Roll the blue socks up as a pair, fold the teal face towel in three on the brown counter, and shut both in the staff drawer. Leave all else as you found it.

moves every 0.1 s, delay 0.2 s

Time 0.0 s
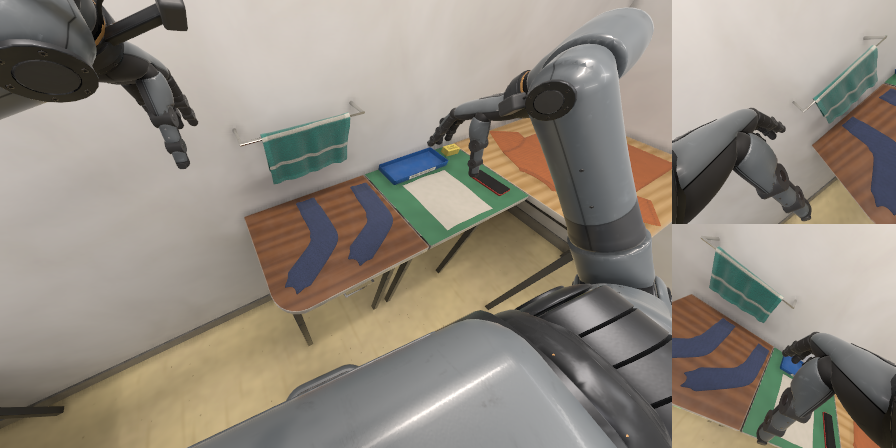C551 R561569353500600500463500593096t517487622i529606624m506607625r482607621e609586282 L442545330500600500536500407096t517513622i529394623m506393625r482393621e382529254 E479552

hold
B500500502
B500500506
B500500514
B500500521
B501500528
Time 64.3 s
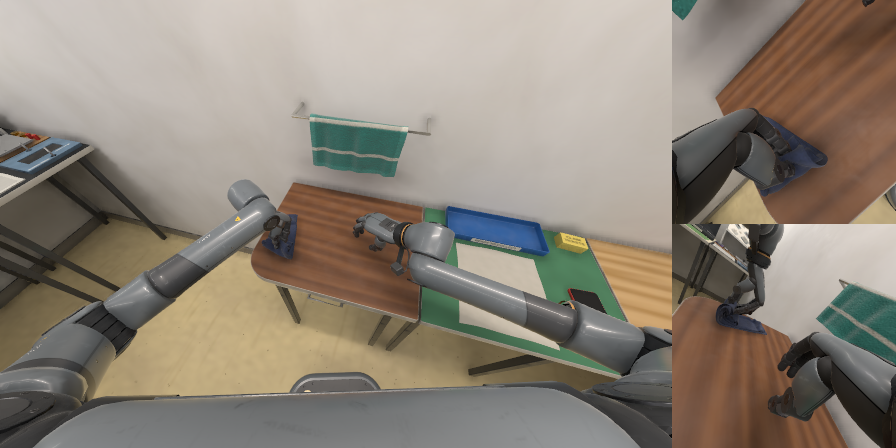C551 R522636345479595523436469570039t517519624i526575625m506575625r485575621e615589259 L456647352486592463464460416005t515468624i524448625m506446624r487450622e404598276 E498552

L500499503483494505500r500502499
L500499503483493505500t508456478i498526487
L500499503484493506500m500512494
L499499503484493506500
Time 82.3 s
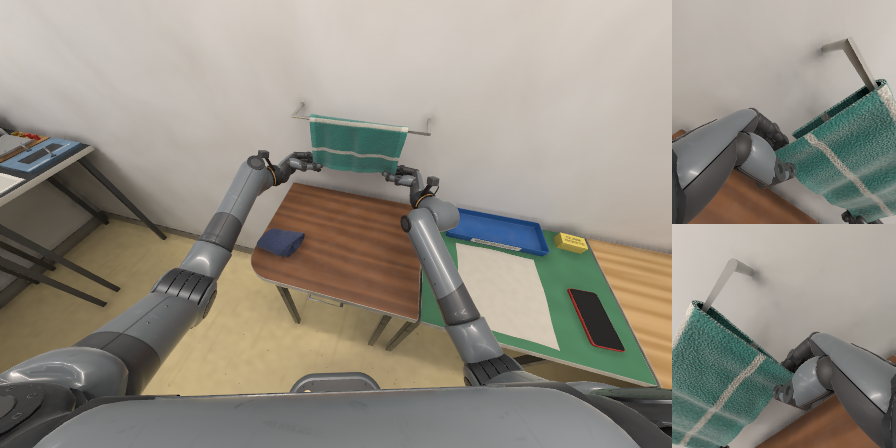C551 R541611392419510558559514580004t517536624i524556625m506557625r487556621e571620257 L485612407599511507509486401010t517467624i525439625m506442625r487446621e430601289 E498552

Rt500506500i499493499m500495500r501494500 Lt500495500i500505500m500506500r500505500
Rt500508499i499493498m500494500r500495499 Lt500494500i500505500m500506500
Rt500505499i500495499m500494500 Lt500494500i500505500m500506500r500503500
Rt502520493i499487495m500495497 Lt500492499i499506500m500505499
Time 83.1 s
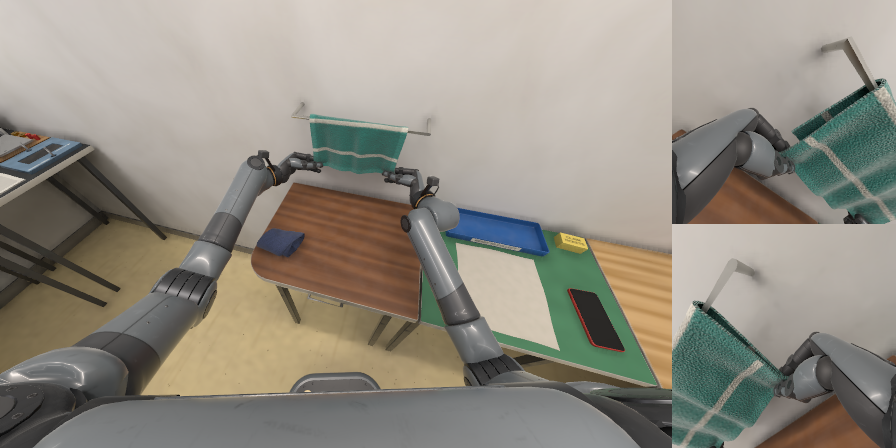C551 R541611392419510558559514580000t515540625i524551625m506551625r487548621e571620257 L485612407599511507509486401000t516464625i524447625m506449626r487452621e430601289 E498552

Lt507453475i498525487m500516491
Li498525487
hold
Lm500516491
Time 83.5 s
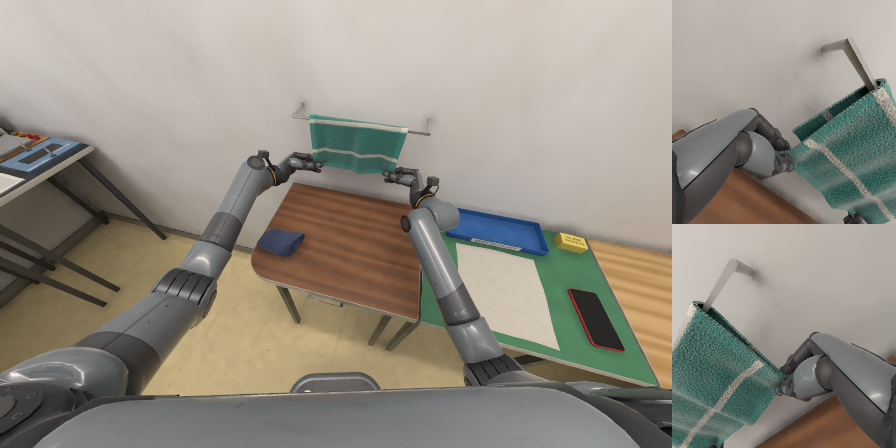C551 R541611392419510558559514580000t515541625i524551625m506551625r487548621e571620257 L485612407599511507509486401000t516460625i524447625m506449626r487452621e430601289 E498552

Lt508457475
hold
hold
hold
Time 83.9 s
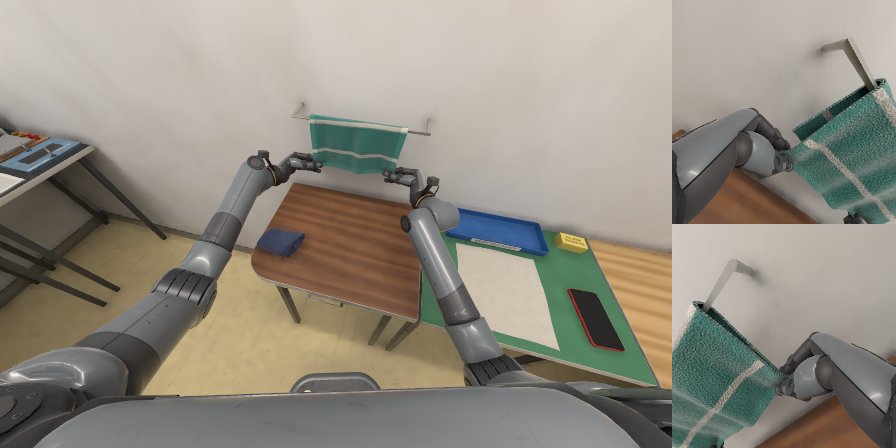C551 R541611392419510558559514580000t515541625i524551625m506551625r487548621e571620257 L485612407599511507509486401000t516460625i524446625m506449626r487452621e430601289 E498552

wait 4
R500499498499500501500 L500499498499500500500
R500495486495499503500 L498494486494503501500
R501491473492497505500e517500481 L497488472488507501500e476505486
R502488466490495506500 L497485465486508501500e473503485
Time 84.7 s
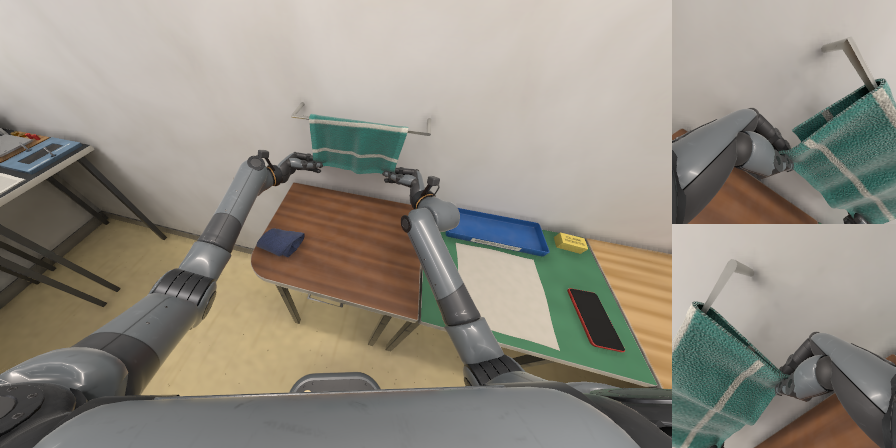C551 R541610389419511557558517580000t515541625i524551625m506551625r487548621e571620254 L485611404599512505507482402000t516460625i524446625m506449626r487452621e428602287 E498552

R502487466490494506500 L498485465486508501500e476501487
R503486469490492507500 L499485468487508501500
R503486471489490507500 L500484470487508501500
R503484471489488506500 L501482470488507501500
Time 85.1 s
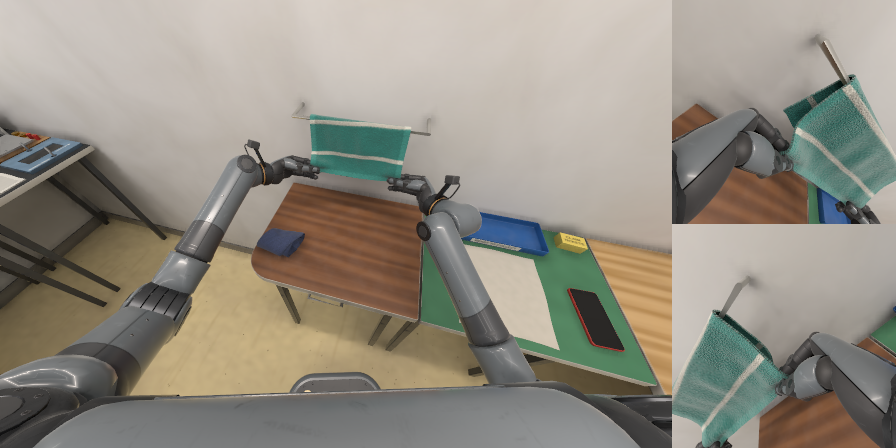C551 R542605375413510548548535580000t515541624i524551625m506551625r487548621e582618246 L484605389599513491497462408000t515460624i524447625m506449626r487452621e418603282 E498552

R503482471489486506500 L501482470489507501500
R503481471489486507500 L501481470490507502500
R503481472488487507500 L502481471490507502500
R503481473487488506500 L502482472489507502500
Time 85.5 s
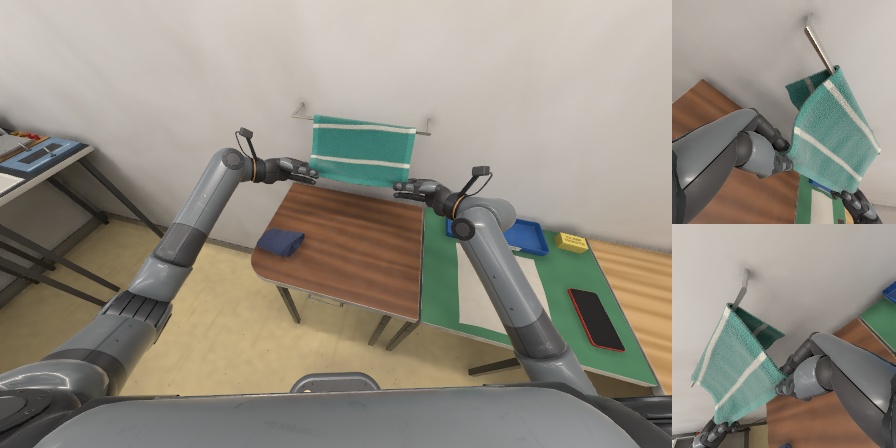C551 R542597361405508529529552580000t514541624i524551625m506551625r487548621e597611242 L484597376597513479490447416000t515460624i524447625m506449626r487452621e411601279 E498552

R503482473486489505500 L502482473489506502500
R503482473485490504500 L502482473490506503500
R503482474484491503500 L502483473490506503500
R504482475483492502500 L503483474490505503500
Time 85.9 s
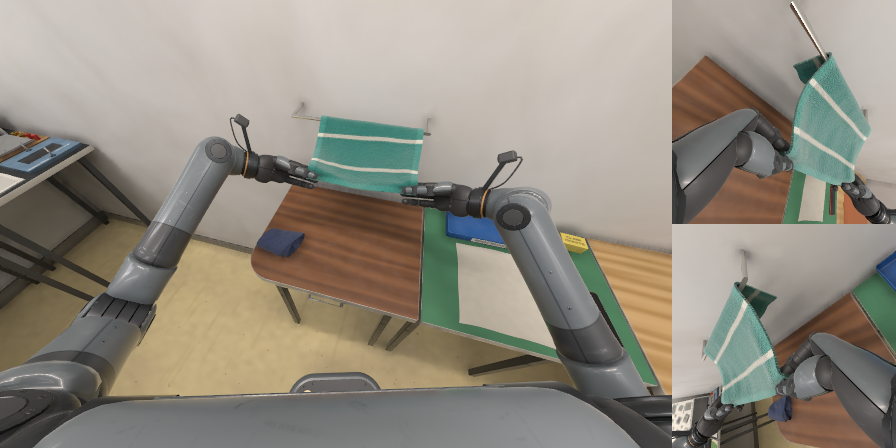C551 R543590348401505512512570570000t514541624i524551625m506552625r487548621e605604241 L485590363594513469485433427000t515459624i524447625m506449626r487452621e406599277 E498552

R504482475483493502500 L504483474490505504500
R503482475482494502500 L503483475491505504500
R503484476483494501500 L503484476491504504500
R503490485490496501500m500486492 L501490485
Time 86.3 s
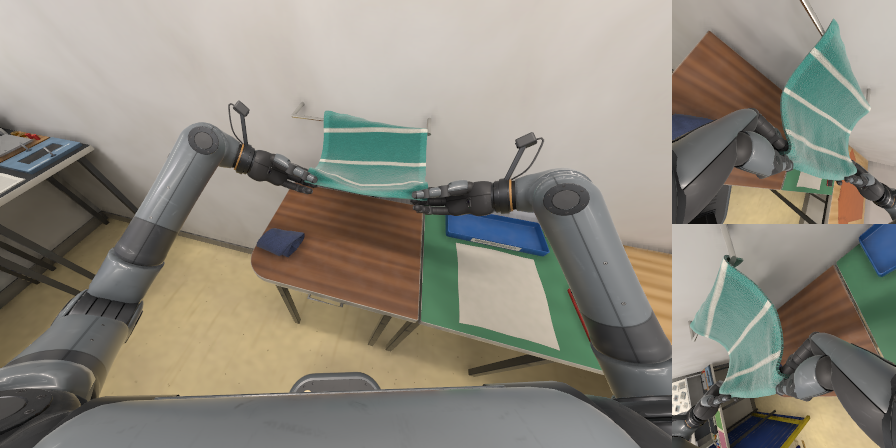C551 R544583336400504501504586550000t514542624i524551625m506552625r487548621e610599242 L486582351591513461485422439000t515459624i524447625m506449626r487452621e403595278 E498552

hold
hold
L500500501500501500500
hold
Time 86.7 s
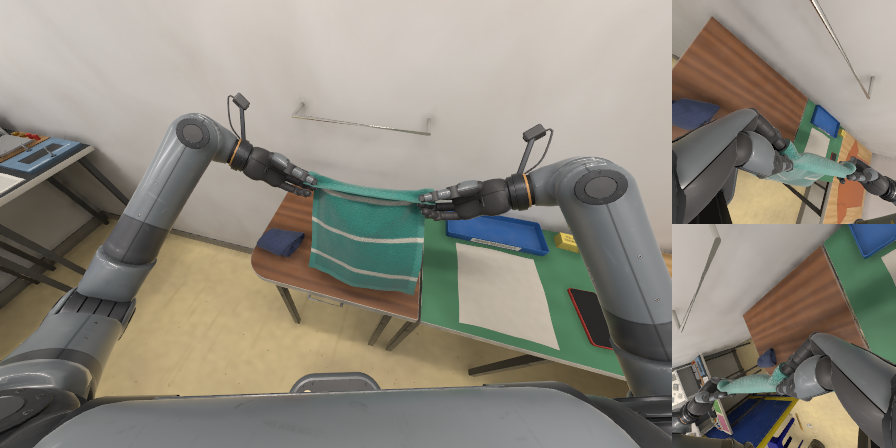C551 R545580332400504497502590543000t514542624i524551625m506553626r487548621e612597243 L487580347590513459486419443000t515459624i524447625m506449626r487452621e401594278 E498552

R500499500
hold
hold
hold
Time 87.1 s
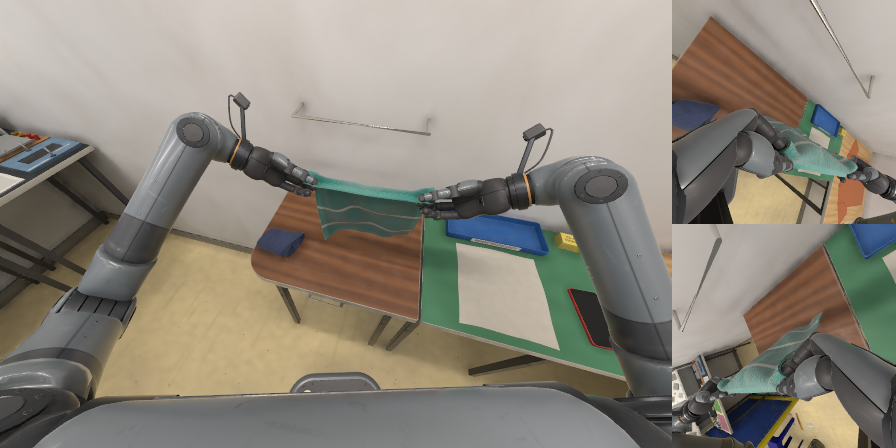C551 R545580332400504497502590543000t513542624i524551625m506554626r487548621e612597243 L487580347590513458485419443000t515459624i524447625m506449626r487452621e402594278 E498552

hold
hold
hold
hold
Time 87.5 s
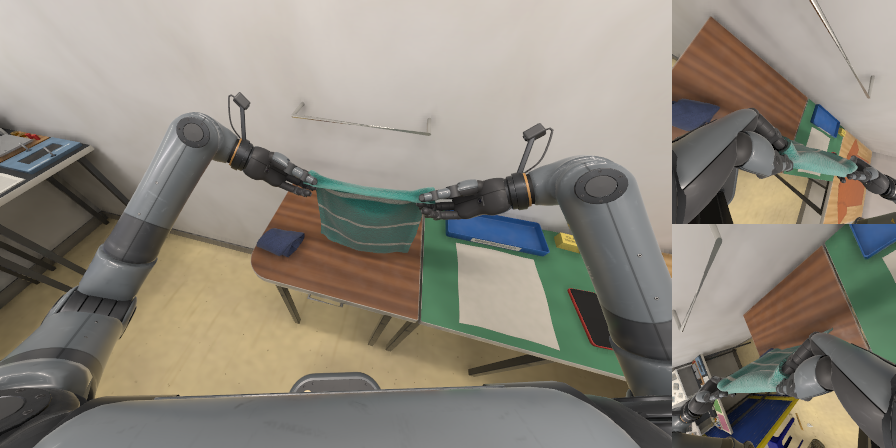C551 R545580332400504497502590543000t513542624i524551625m506554626r487548621e612597243 L487580347590513458485419443000t515459624i524447625m506449626r487452621e402594278 E498552

hold
hold
hold
hold
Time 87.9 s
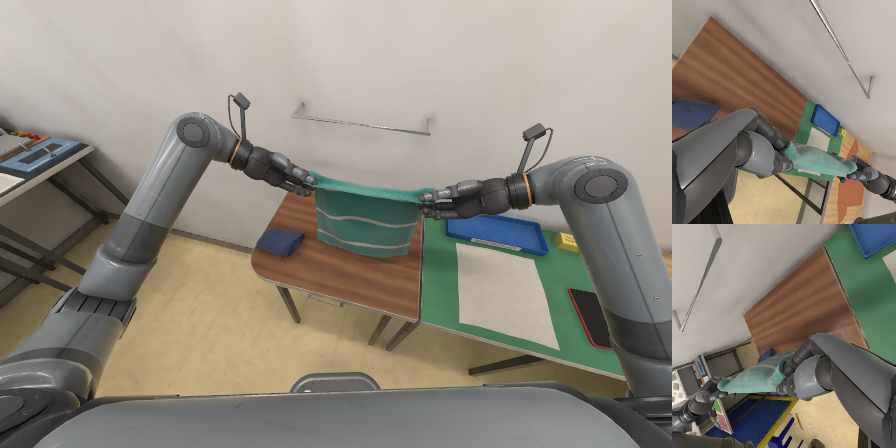C551 R545580332400504497502590543000t513542624i524551625m506555626r487548621e612597243 L487580347590513458485419443000t515459624i524447625m506449626r487452621e402594278 E498552

hold
hold
hold
R501506481493499503500 L500505481495500501500
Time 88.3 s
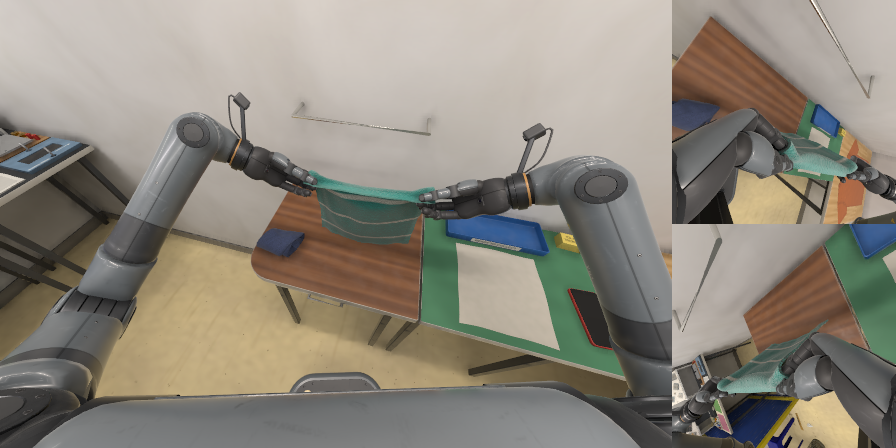C551 R545580333400504497502590543000t513542624i524551625m506555626r487548621e612597243 L487580347590513458485419443000t515459624i524447625m506449626r487452621e402594278 E498552

R501511462486499507500 L501510463491501503500
R501512455484499508500 L501511455490501504500
R501514461486498505500 L501512460491501505500
R504520483491499499500 L504519483494501507500
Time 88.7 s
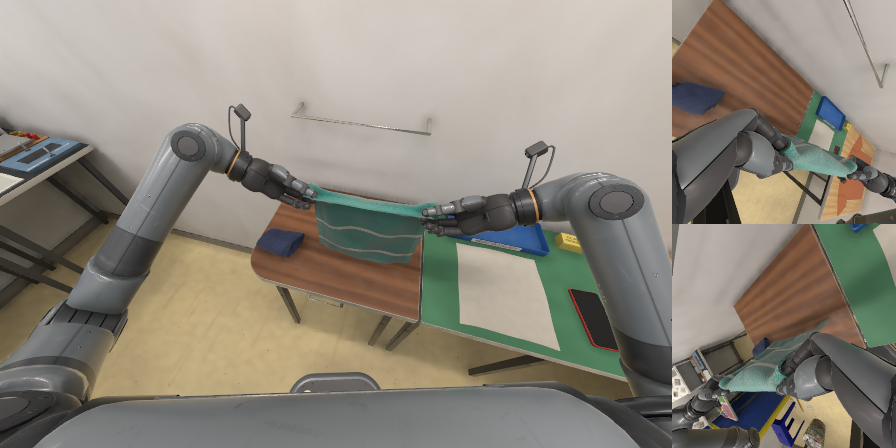C551 R545584320400495497495596527000t513542624i524551625m506555626r487548621e610598232 L487584334589512456488413452000t515459624i524447625m506449626r487452621e398596271 E498552

R507525507497501493500 L507525508496501510500
R510529526501503488500e505496513 L509529527499499511500
R511530536504504486500 L511530536502497512500
R511529539505505485500 L512529539504495512500
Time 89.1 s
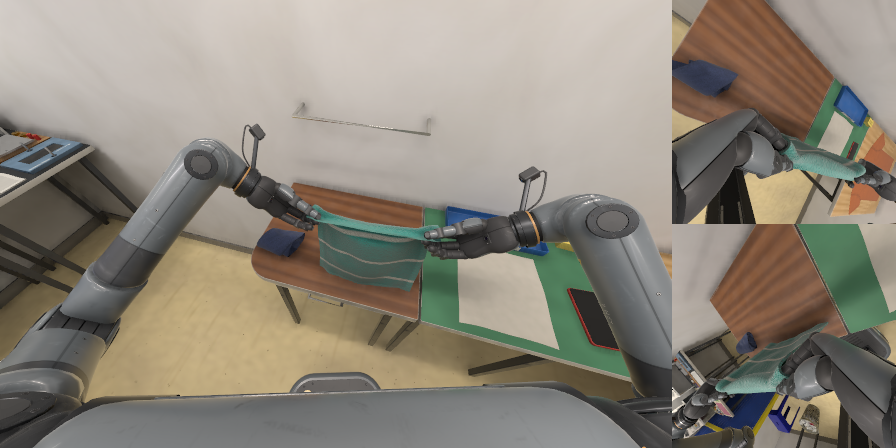C551 R548594320400503499503598521000t513542624i524551625m506555627r487548621e611597229 L490594334587521456500410457000t515459624i524447625m506449626r487452621e398595274 E498552

R511528538505507484500 L511529539505494511500
R510529537504508484500 L511531538506494510500
R509532536503508484500 L510533536506495510500
R509534536503509483500 L510535536505495510500
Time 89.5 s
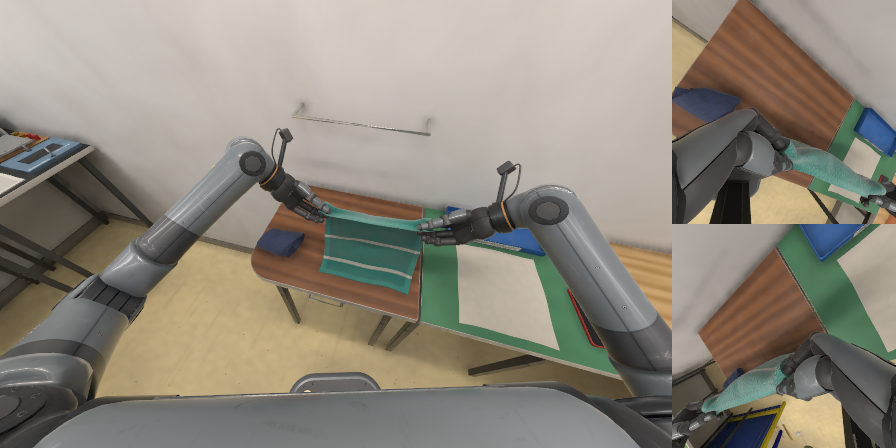C551 R553608337404525508526593526000t513542624i524551625m506555626r487548621e614595240 L495608352585538464518414452000t515459624i524447625m506449626r487452621e406592284 E498552

R509534535502509483500 L510535535505496511500
R509535534502509483500 L511536534506496511500
R508535533502509483500 L511536534506496510500
R507534531502508484500 L509535531506496510500
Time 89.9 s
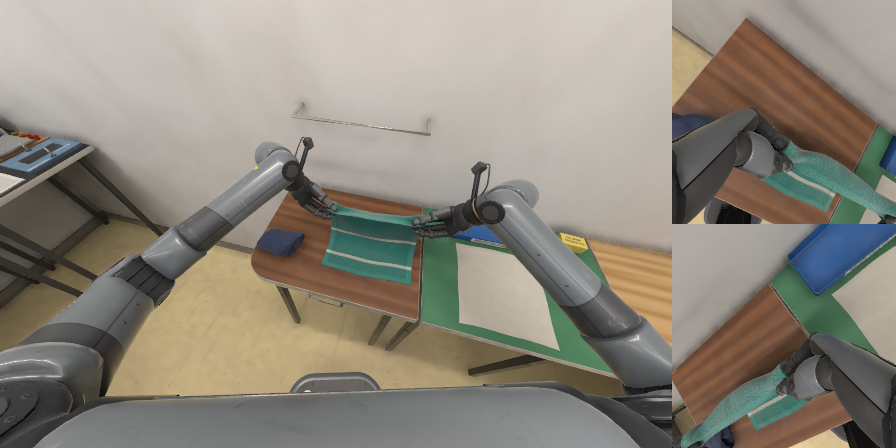C551 R557624353414547520551583524000t513542624i524551625m506555626r487548621e613594251 L499624367580553472533421448000t515459624i524447625m506449626r487452621e416591292 E498552

R506533527501506485500 L507534527505496510500
R502529512499502488500 L504529511504495509500
R498524496497499491500 L499524495502495508500
R496519484496499493500 L495520484501496506500
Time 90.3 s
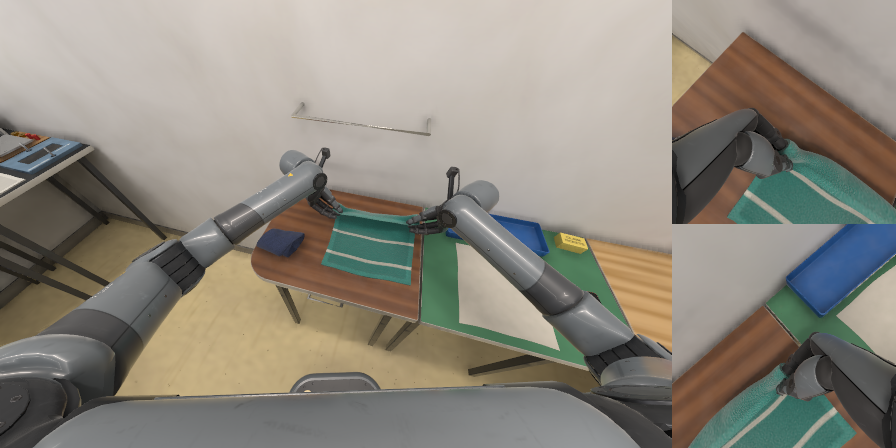C551 R559639363427564526569570520000t513542624i524550625m506555627r487548621e608596260 L502639377573565479547430445000t515459624i524447625m506449626r487452621e427591297 E498552

R494517479496500494500 L494517479501497505500
R493516478497501495500 L493516478500498505500
R494515480497501496500t510542476i498475487 L494515480499499505500t508458476i498524487m500516491e490506491
R497508487t508530485i499484492m500490494r500504501 L496508488t506470485i499516492m500509494r500496500e493502496
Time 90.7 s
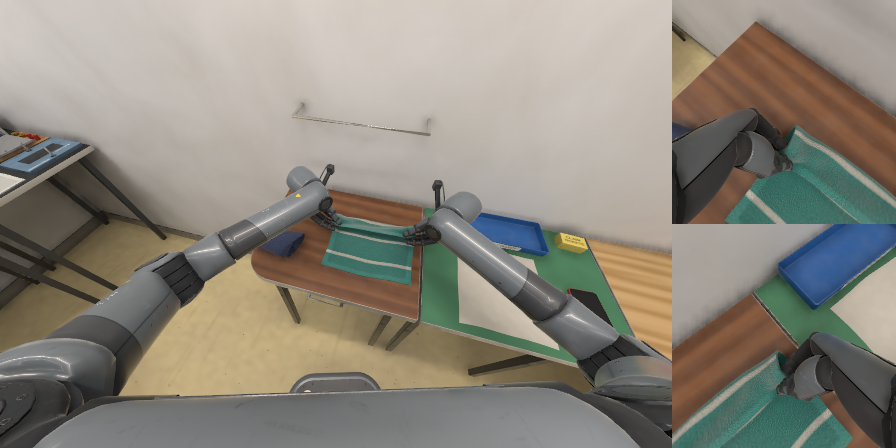C551 R557648356434572522575564517000t513542624i524550625m506555627r487548621e608598258 L500648370568571483555435447000t515459624i524447625m506449626r487452621e424595293 E498552

R500499496t505506496i500501499m500502497r499508500 L498499496500499502500t503494495i500499498m500494498r499489500
R503494499t504488500i501514501m500510498r498519502 L497494501t502511499i501486500m500487500r499484501
R507491498t504496500i500504500m500497498r500502500 L493491502500500500500t502503500i500498500m500500498r500498500
R516484495500499499500t505495501i501505500m500500499r500503500 L483484504500502500500t502505501i500498501m500498499r500498500
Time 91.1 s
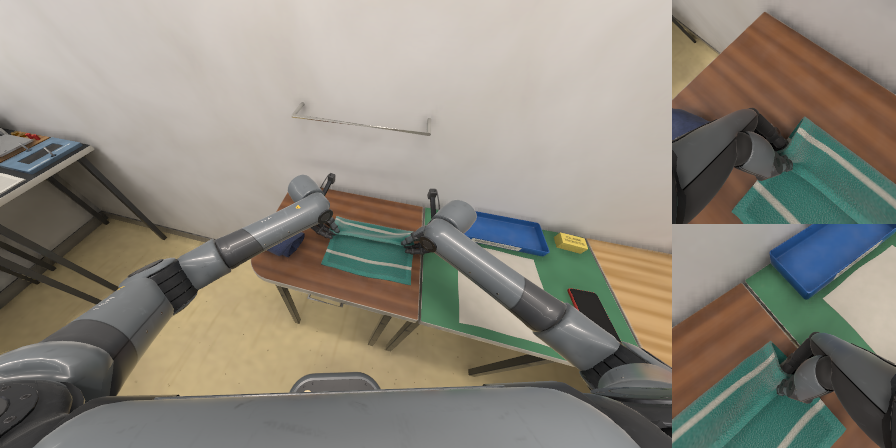C551 R557649352435573521576563515000t513540623i524554625m506558625r487556621e608598256 L499649367566573484558437448001t515461623i524444624m506443625r487443621e422596291 E498552

R523479491501497498500t501493500i501506499m500503500r500503499 L476479505502503500500t500507501i500497500m500496499r500496499
R517483492504493496500t500488499i501512499m500513500r499508499e515483488 L481483503505507501500t500512500i501489500m500487500r499488499
R507490494506489493500t499488500i501512500m500513501r499509500 L491491499507512502500t500512500i501488500m500487500r499491500
R501495495507487491500r499509500 L498495497509515503500i501492500m500492500r499492500
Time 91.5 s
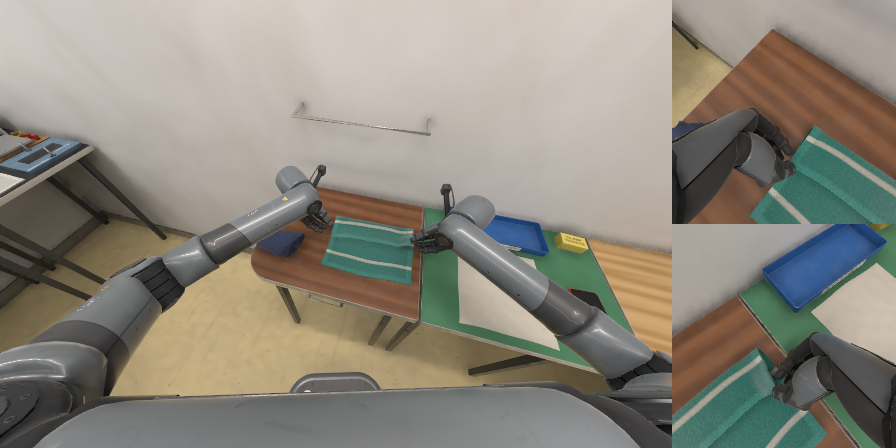C551 R564642349437575519577560521016t517531624i525563624m506563624r486562621e614593252 L491642368564575483555439443016t517470624i525437625m506437625r486437621e415593290 E498552

R498497496508486490500t500496500 L500497497509515503500
R498497495508486490500m500501500 L500497497509515502500
R497497495507486490500 L499497496509515502500
R497497495507486490500 L500497495509516503500r500499500
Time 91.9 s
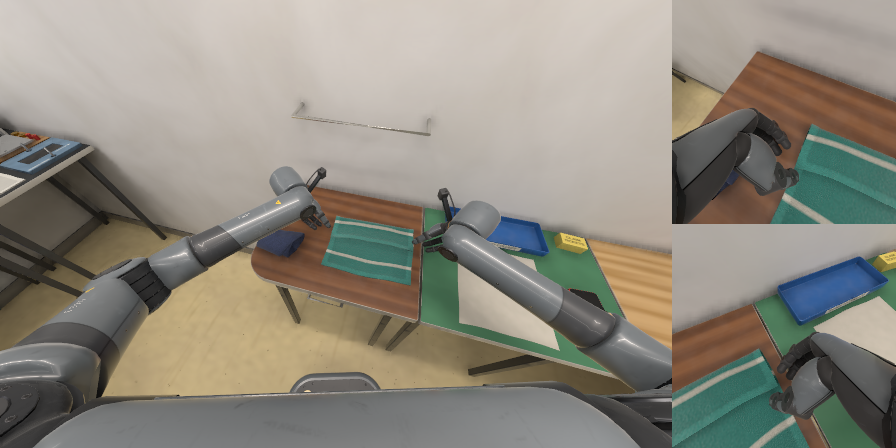C551 R564640347444582516578545543031t517523624i526570625m506571625r485571621e617589249 L490640367557580480542451424032t517477624i526429625m506429624r485429621e411592289 E498552

R498497495508486490500 L500497496510516503500
R498497495508486490500 L500497497510515503500
R497497495508485490500 L500497496509515503500e490494498
R498497494508485490500 L500497495509515502500e490494498
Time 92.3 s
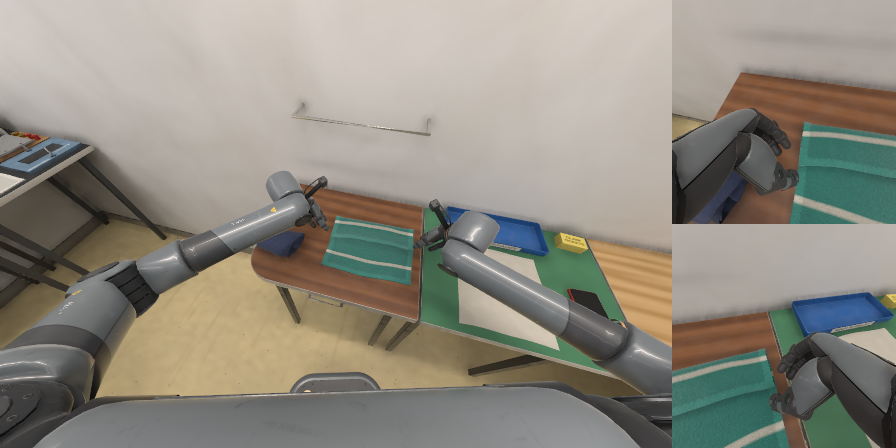C551 R564639345454588515572527564032t517523623i526570625m506571625r485571621e619586246 L489639365548585479524465410032t517478624i526429625m506429624r485429621e407591287 E498552

R498497494507486491500 L500497496510515502500e490495496
R497497495507486491500 L500498496510515503500
R497497495508486490500 L500497496509515503500
R498497495508486490500e505489494 L500497496509515502500
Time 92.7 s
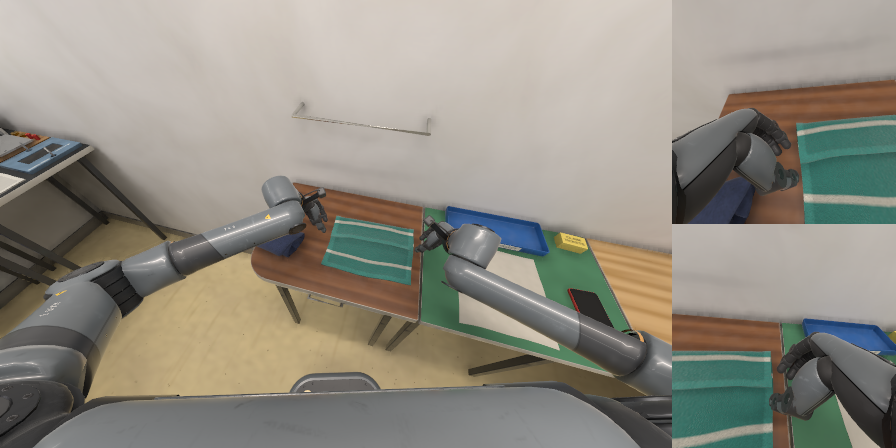C551 R563638342464592516558508581032t517523623i526570625m506571625r485571621e621581243 L489638363539590482503479402032t517478624i526429625m506429624r485429621e403588286 E498552

R498498494507486490500e505489494 L499497496509515502500
R497498494507486491500e504491493 L500497495509515503500
R498498494508486491500e504490493 L500497495510515503500
R498497494508486490500 L500498495510515502500
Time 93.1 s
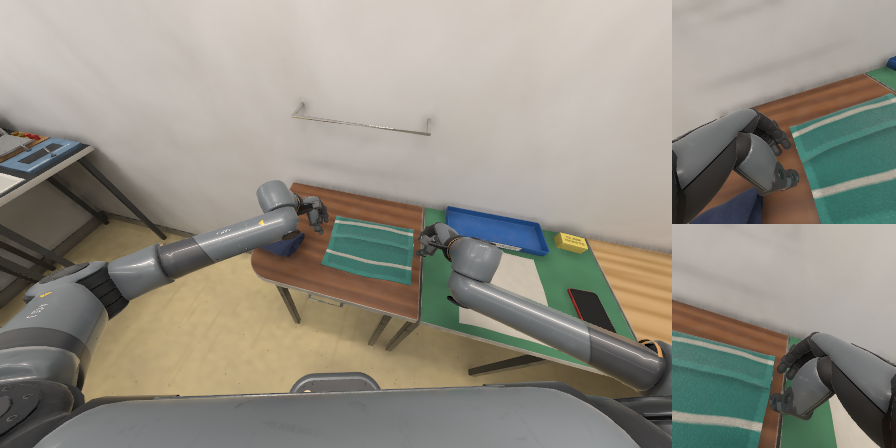C551 R562637340475595521539491591032t517523623i526570625m506571625r485571621e623577241 L489637362532594487481493402032t517478624i526429625m506429624r485429621e400586284 E498552

R498498494508486490500 L500497496509515502500
R498498494507486490500 L499497496509516503500
R498498494507486491500 L499497495509516503500
R498498494508485491500 L499498495509515503500
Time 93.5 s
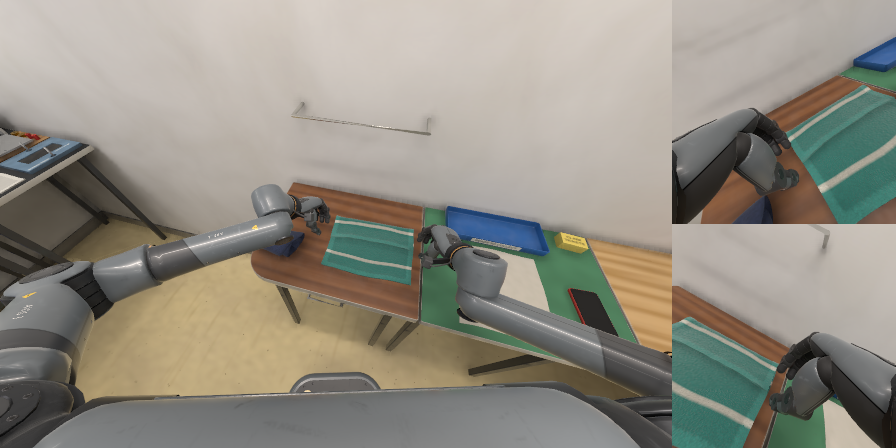C551 R562636338485595528516475595032t517523623i526570625m506571625r485571621e625573238 L488636360525597495458506409032t517478624i526429625m506429625r485429621e396583283 E498552

R499498494508486490500 L499498496509514503500
R498498494507487490500 L499498495509514502500
R497499494506488492500 L500498494509513502500
R497500494503491493500 L499499493507510503500
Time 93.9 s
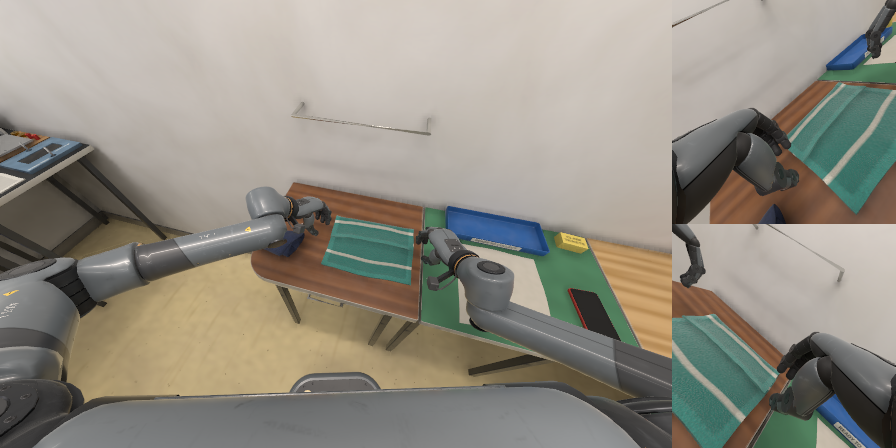C551 R561634335492593536491463593032t517523623i526570625m506571625r485571621e625570234 L488635358521598503439516423032t517478624i526429625m506429624r485429621e393579282 E498552

R497501493501495494500 L499501491505506503500
R495503493499501496500 L499503489504501503500
R494505492495506498500e501500509 L499505487502497503500
R493505491492510500500 L499507484500492502500
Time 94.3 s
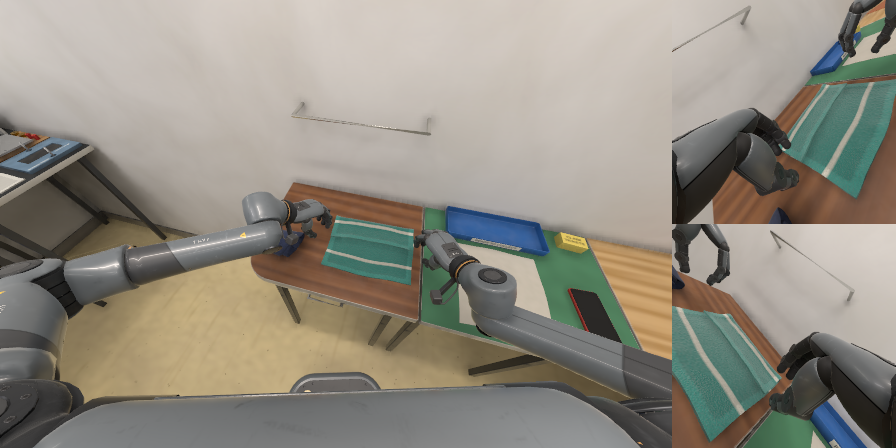C551 R560635332497592538481462591032t517523623i526570625m506571625r485571621e626569233 L487635354517598510431519431032t517478624i526429625m506429624r485429621e391579279 E498552

R493507491490513501500 L499509483499489502500
R492508490490515502500 L499509483499487503500
R492508490489515502500 L500508483498486503500
R492509490489515502500 L500508482498487503500
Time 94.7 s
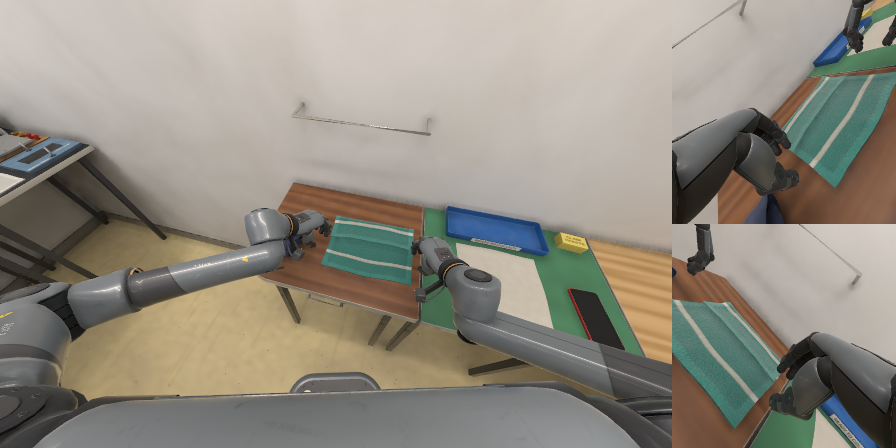C551 R557638328502597525499475597032t517523623i526571625m506571625r485571621e624574237 L487639347511599512441516421032t517478624i526429625m506429625r485429621e392587273 E498552

R493508491490514501500 L499507484499488503500e505513490
R495505495493509500500 L499505490499492501500e503507495
hold
hold
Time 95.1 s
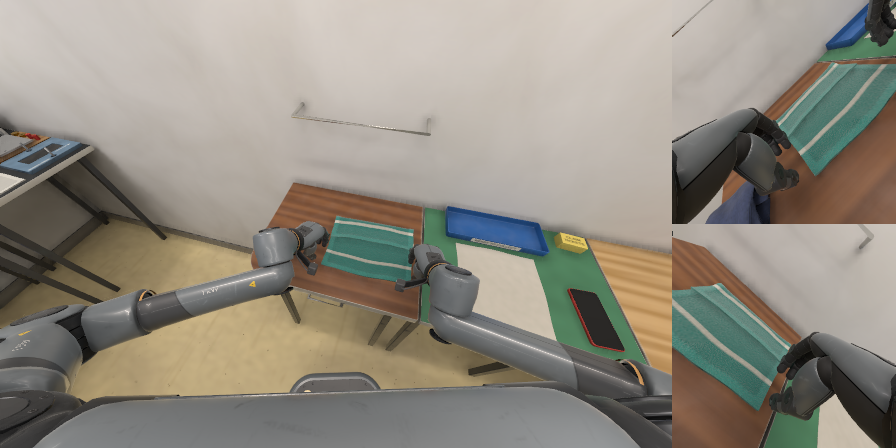C551 R554642324503599510518489598032t517523623i526571625m506571625r485571621e620584241 L486642341506599511456513411032t517478624i526429625m506429625r485429621e394593269 E498551

hold
hold
R494509501500502501500 L512509496499500501500
R487519502499504502500e487521507 L523519493498500502500
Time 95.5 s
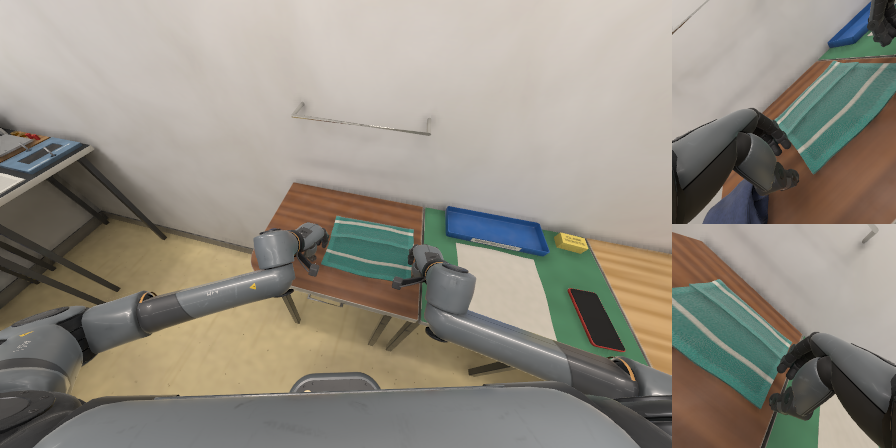C551 R554642324504599510518490598032t517523623i526571625m506571625r485571621e620584241 L486642341506599511456513411032t517478624i526429625m506429625r485429621e394593269 E498552

R486522503499503501500 L524522494498500502500
R490521503500502501500 L519521496498500502500
R494521501 L511521497
R498519500500501500500 L503519498
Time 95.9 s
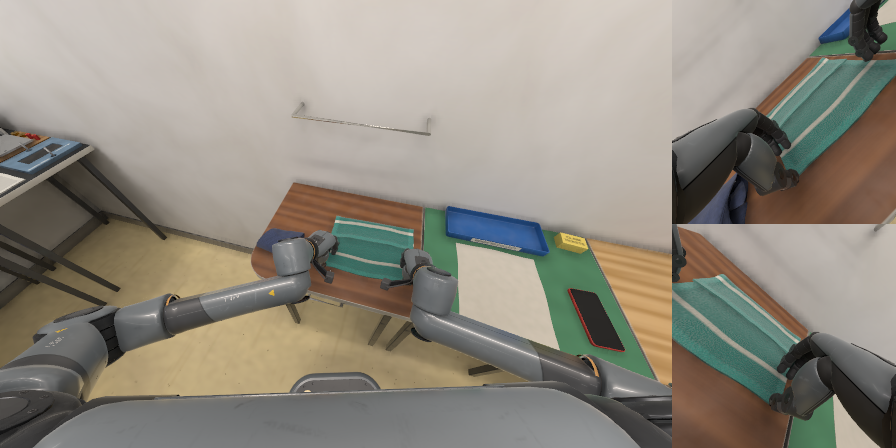C551 R549651325502600509523491597032t517523623i526571625m506571625r485571621e614593243 L495651338503600508455509411032t517478624i526429625m506429625r485429621e402600271 E498552

R499511500 L500512499
R500504500
hold
R501504501
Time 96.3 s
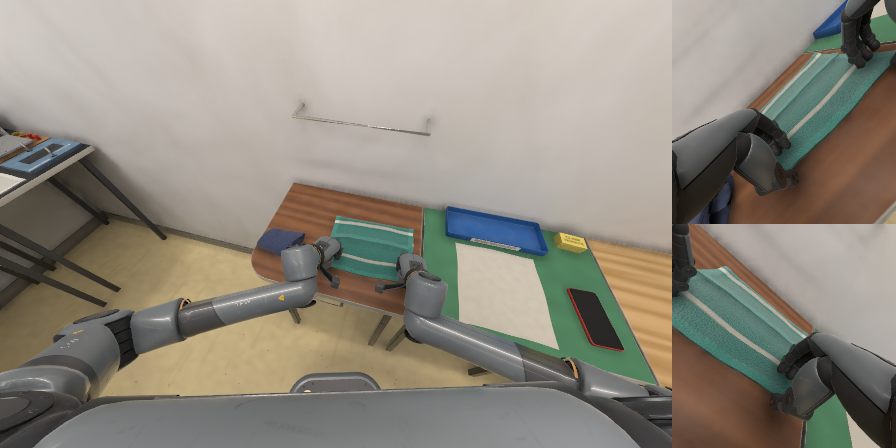C551 R549655326502600509524491597031t516524623i526571625m506571625r485571621e613596244 L497655339503600508455509411032t516477623i526429625m506429625r485429621e404602271 E498552

Rt501501501i500497500m500497500r500497500 Lt501498500i500504500m500503500r500502500
R501504501t501504501i500495500m500494500r500495500 L499505502t501495500i499506500m500505500r500505500
R501504502
Rt501505500i500495500m500494500r500495500 Li499507500m500505500r500505500
